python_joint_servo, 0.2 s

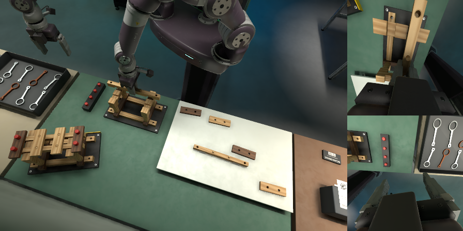R joints 25 49 -1 81 0 50 -64, 510 -397 224, 0 0 -100, 64 -77 0, 94. L joints -37 41 17 97 1 25 -28, 380 -57 129, -1 0 -100, -90 -43 1, 17. Torso joints 879. Base. Camera 650 388 819, -38 -28 -88, -67 74 5
right.servo_j([0.431, 0.863, -0.018, 1.417, -0.002, 0.879, -1.122])
right.gripper.move(0.094)
left.servo_j([-0.653, 0.721, 0.296, 1.694, 0.009, 0.434, -0.485])
left.gripper.move(0.017)
torso.move(0.879)
base.move(0.000, 0.000, 0.000)

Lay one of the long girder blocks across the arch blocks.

left.servo_j([-0.657, 0.720, 0.301, 1.700, -0.002, 0.419, -0.471])
left.gripper.move(0.010)
base.move(0.000, 0.000, -0.001)
